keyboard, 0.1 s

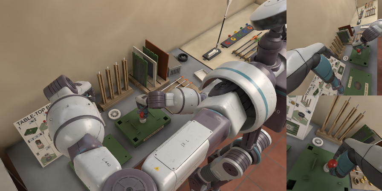R -6 1152 878, 1 100 0, -45 1 89, 22, tips 21 28 153, 23 86 155, 9 55 82. L -240 814 654, 0 100 0, -6 0 -100, 119, tips 22 14 152, 30 -130 154, 6 -130 154. Base. Camera 1241, 0 75 66, 100 0 0

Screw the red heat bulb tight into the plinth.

R> thumb -8 3 0 index 8 -3 0 middle 0 0 1
